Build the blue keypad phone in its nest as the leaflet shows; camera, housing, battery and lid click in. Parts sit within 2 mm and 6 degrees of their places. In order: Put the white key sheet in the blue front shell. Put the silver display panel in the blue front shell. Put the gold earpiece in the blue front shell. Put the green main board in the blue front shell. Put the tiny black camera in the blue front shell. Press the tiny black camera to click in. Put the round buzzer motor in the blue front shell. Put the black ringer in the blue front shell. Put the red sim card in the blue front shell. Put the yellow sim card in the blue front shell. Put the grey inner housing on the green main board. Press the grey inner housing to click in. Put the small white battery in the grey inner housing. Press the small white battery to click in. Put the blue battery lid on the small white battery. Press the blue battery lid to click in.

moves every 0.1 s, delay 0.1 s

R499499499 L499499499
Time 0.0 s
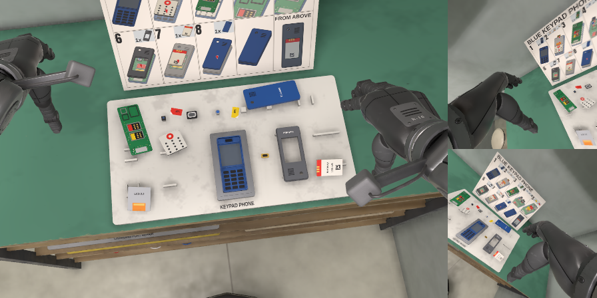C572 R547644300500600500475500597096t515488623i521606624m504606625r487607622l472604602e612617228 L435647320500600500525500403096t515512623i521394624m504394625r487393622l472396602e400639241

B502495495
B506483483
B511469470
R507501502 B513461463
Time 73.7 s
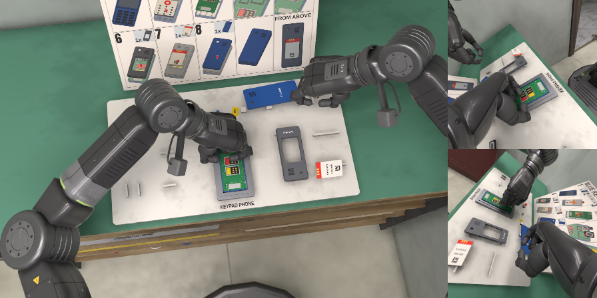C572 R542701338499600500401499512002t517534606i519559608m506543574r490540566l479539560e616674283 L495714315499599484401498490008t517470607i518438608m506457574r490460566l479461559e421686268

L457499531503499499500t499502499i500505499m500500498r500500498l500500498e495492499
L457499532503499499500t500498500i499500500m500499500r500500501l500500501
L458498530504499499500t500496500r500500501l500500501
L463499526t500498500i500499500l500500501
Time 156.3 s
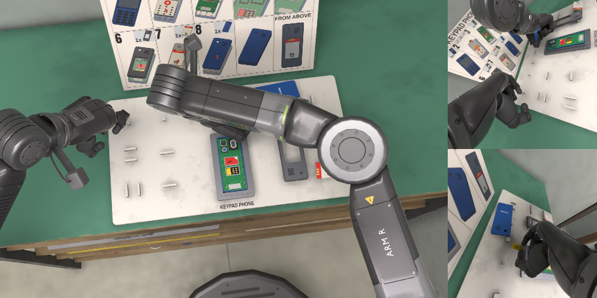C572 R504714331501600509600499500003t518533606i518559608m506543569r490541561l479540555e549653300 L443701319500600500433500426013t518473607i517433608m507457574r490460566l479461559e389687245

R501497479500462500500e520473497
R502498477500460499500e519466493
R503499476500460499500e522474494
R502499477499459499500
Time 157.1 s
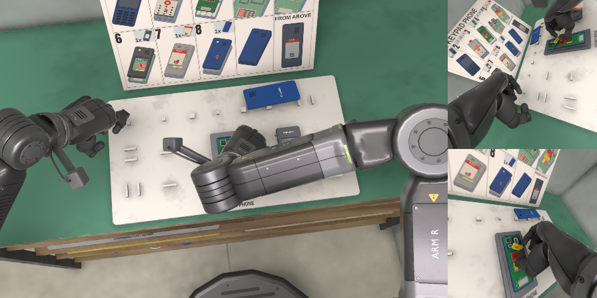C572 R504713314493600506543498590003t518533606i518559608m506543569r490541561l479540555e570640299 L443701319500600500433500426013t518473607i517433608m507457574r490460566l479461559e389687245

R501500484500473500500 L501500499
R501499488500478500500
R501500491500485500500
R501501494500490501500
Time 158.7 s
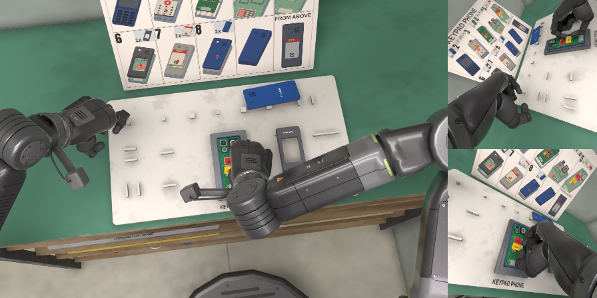C572 R504715308489599503506498600003t518533606i518559608m506543569r490541561l479540555e582642299 L443701319500600500433500426013t518473607i517433608m507457574r490460566l479461559e389688245

R505501500501494511500
R504501500501494510500
R503502499500495509500
R502502499500497506500
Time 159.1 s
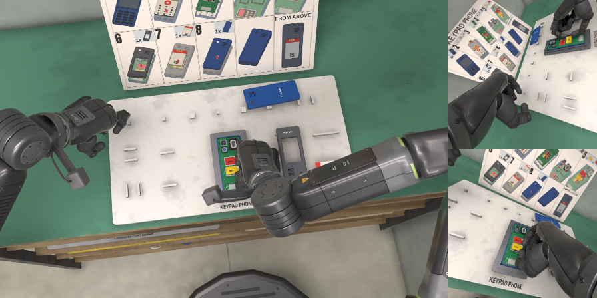C572 R505716308475597502498498600003t518533606i518559608m506543569r490541561l479540555e592646298 L443701319500600500433500426013t518473607i517433608m507457574r490460566l479461559e389687244

R501501500
hold
R500500499
R501500499
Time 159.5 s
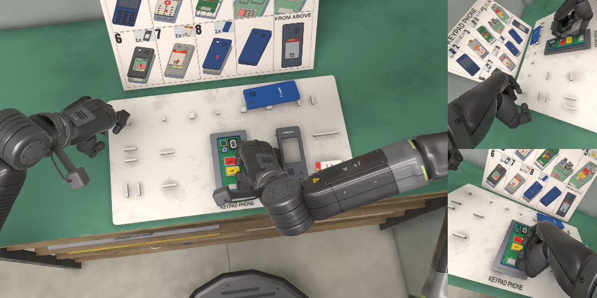C572 R505717308471596501497498600003t518533606i518559608m506543569r490541561l479540555e594648298 L443701319500600500433500426013t518473607i517433608m507457574r490460566l479461559e389687244

hold
hold
hold
hold
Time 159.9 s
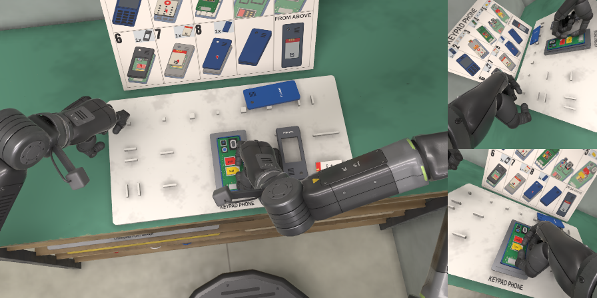C572 R505717308471596501497498600003t518533606i518559608m506543569r490541561l479540555e594648298 L443701319500600500433500426013t518473607i517433608m507457574r490460566l479461559e389687244

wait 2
Rt500501500
Rt500500499i500499500
Rt500499500i500501500
Rt500498500i500502500
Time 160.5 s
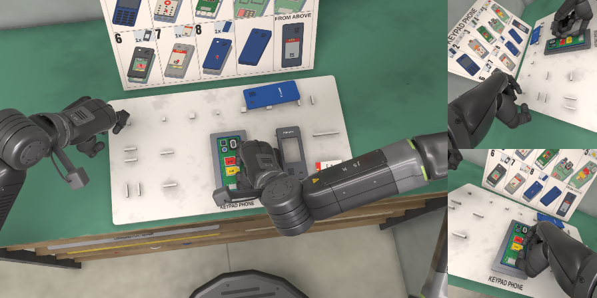C572 R505717308471596501497498600003t518533606i518559608m506543569r490541561l479540555e594648298 L443701319500600500433500426013t518473607i517433608m507457574r490460566l479461559e389687244

Rt500497501i500504500m500500501r500500501
Rt500499500m500500502r500500502l500500502
Rm500500503
Rm500500503r500500502
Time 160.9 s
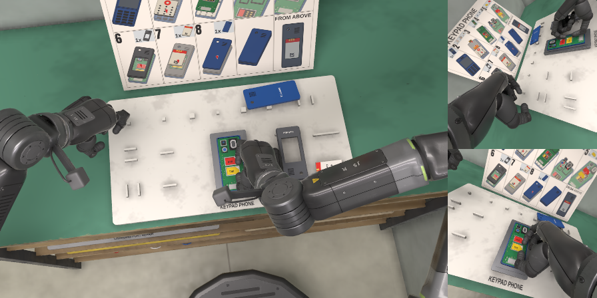C572 R505717308471596501497498600007t518531606i518562608m506543570r490541562l479540557e594648298 L443701319500600500433500426013t518473607i517433608m507457574r490460566l479461559e389687244

Rr500500502l500500501
Rm500500502l500500501
Rr500500502l500500501
hold
Rr500499501l500499501
R501497499t499494501i499506500
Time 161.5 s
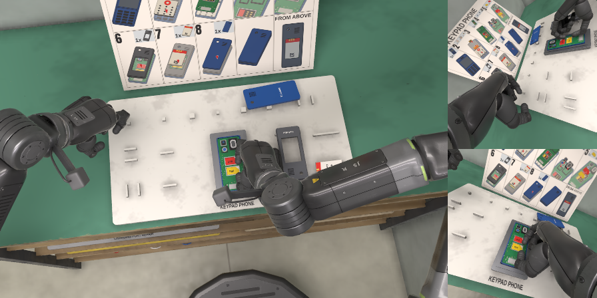C572 R505717308471596501497498600007t518531606i518563608m506543574r490541566l478540559e594648298 L443701319500600500433500426013t518473607i517433608m507457574r490460566l479461559e389687244

R501494499500501500500t499489502i498511500
R504490500500504499500t498485503i498515501
R507486501500510498500t497485508i498516509l501500500
R511483502500517497500t498486513i499517517e489483497
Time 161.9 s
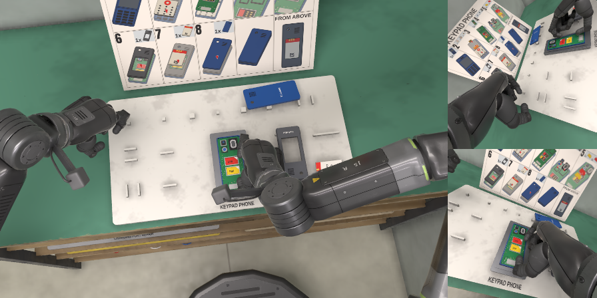C572 R507714309473596503503498600031t516515611i516579612m506543574r490540566l478539559e593645298 L443701319500600500433500426013t518473607i517433608m507457574r490460566l479461559e389687244

R516482503499524495500t501485514i499515514e483481497
R520484505498530494500t502489508e480481497
R522487506497535494500t501494503
R525492507496539493500t500498501
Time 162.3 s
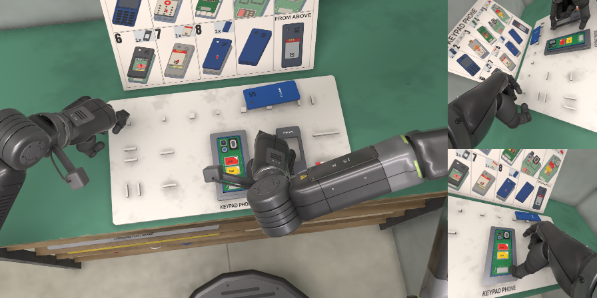C572 R514708311482598510543498590054t516500624i515594625m506543574r490540566l479539559e586638296 L443701319500600500433500426013t518473607i517433608m507457574r490460566l479461559e389687244

R525495508495540493500e478490499
R526498508494540494500t499499500e478480493
R526499508494538495500e481479491
R524498508494536496500e484481491
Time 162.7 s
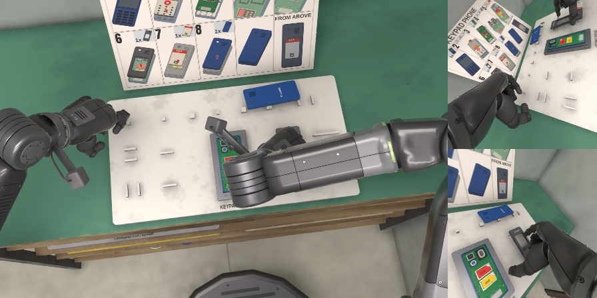C572 R525707315496600508584499554055t515499624i515594626m506543574r490540566l479539559e578631294 L443701319500600500433500426013t518473607i517433608m507457574r490460566l479461559e389687245

R522499507494532497500e489492496
R518499506495526498500e494496498
R514500504496520499500e495496498
R509499502498512499500e495493496
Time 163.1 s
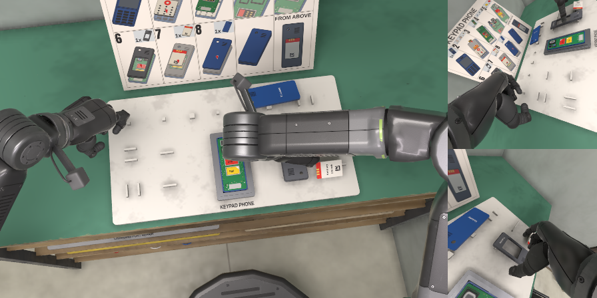C572 R532707317501600501598499517055t515499624i515594626m506543574r490540566l479539559e575628293 L443701319500600500433500426013t518473607i517433608m507457574r490460566l479461559e389687244

R504499500499505499500
hold
hold
hold
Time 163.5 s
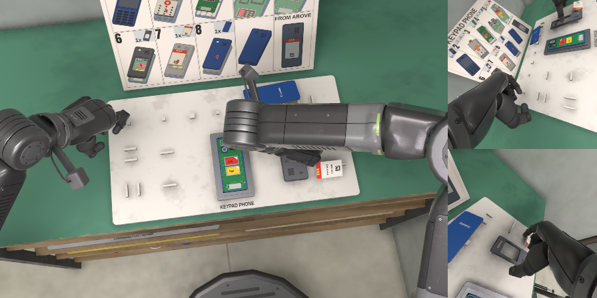C572 R533707318502600500599498513055t515499624i515594626m506543574r490540566l479539559e574627292 L443701319500600500433500426013t518473607i517433608m507457574r490460566l479461559e389688244

Ri501501500m500500501
Rt500497500i503504500m499501512
Rt500493500i505508500m498514535
Rt500491499i507509499m499537546
Rt500492498i506506498m501557535
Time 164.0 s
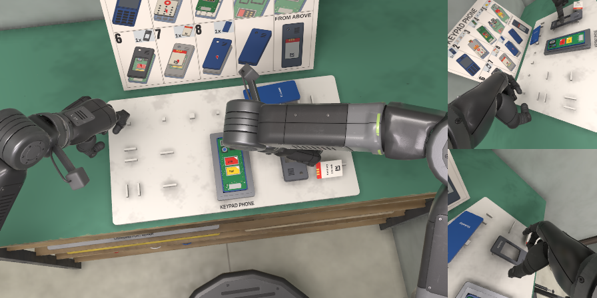C572 R533707318502600500599498513073t515492624i520603625m505557611r490540566l479539559e574627292 L443701319500600500433500426013t518473607i517433608m507457574r490460566l479461559e389688245

Rt500496499m502546515
Rm501527502
hold
hold
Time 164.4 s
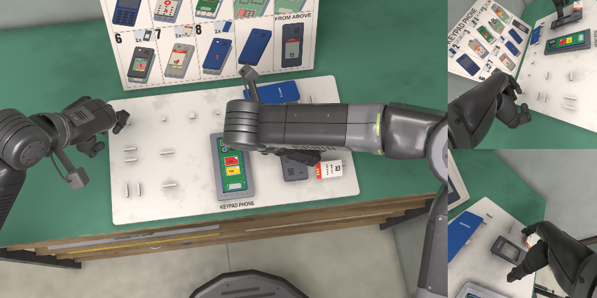C572 R533707318502600500599498513096t515488623i523601626m506605626r490540566l479539559e574627292 L443701319500600500433500426013t518473607i517433608m507457574r490460566l479461559e389688245

R501500499t500505502i500497500m500494500
R501502499t500511502i500492500m500489500
R502504499t500512501i500493499m500489500
R502504500t500511500i501495498m500489500
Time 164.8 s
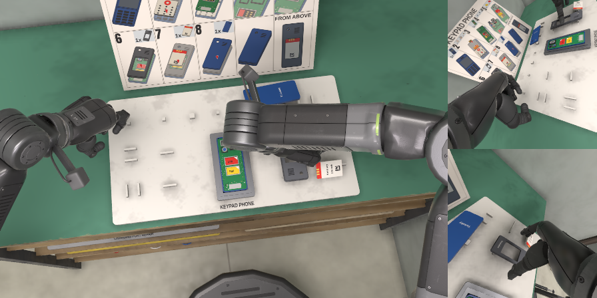C572 R533708318502600500599498513082t515497626i523593626m506595626r490540566l479539559e574628292 L443701319500600500433500426013t518473607i517433608m507457574r490460566l479461559e389688245

R501503500i501493499m500488500
R501503499t500506499i500490500m500490500
R501502499t500508500i500495500m500495500
R501502499t500504500i500496500m500497500
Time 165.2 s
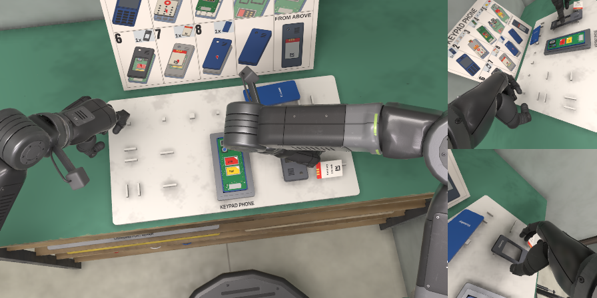C572 R533710318502600500599498513062t515507625i524584625m506583626r490540566l479539559e574629293 L443701319500600500433500426013t518473607i517433608m507457574r490460566l479461559e389688245

Rt500503500
R501501499t500500499i500499500
Rt500503500i500498500m500498499r500501498l500500499
R501500499t500501500i500499500m500500499r499500500l500500501
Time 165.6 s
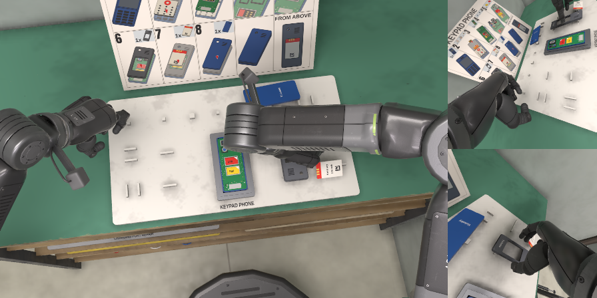C572 R533710318502600500599498513057t515510624i524582625m506581625r490540565l479539559e574629293 L443701319500600500433500426013t518473607i517433608m507457574r490460566l479461559e389688245

Rt500501500m500501500l500500501
Rr500500501
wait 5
R501502499500500501500
R501505499
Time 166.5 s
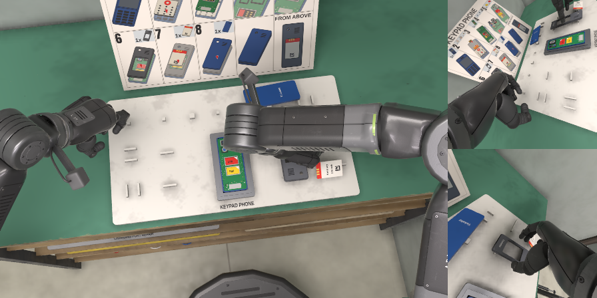C572 R533711318502600500599498513056t515511624i524582625m506582625r490540566l479539560e574629293 L443701319500600500433500426013t518473607i517433608m507457574r490460566l479461559e389688244

R501507499
R500508498
R500508498
R501507499
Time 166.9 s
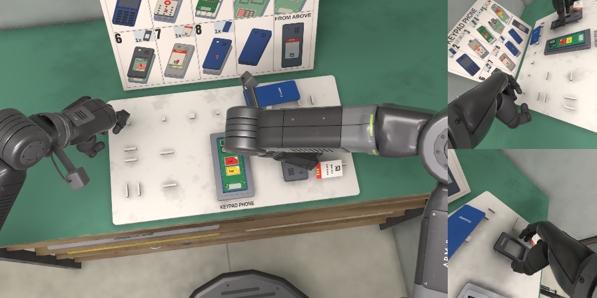C572 R533714317501600500599499513056t515511624i524582625m506582625r490540566l479539560e573631294 L443701319500600500433500426013t518473607i517433608m507457574r490460566l479461559e389688245

R501504499
R501503499
hold
hold
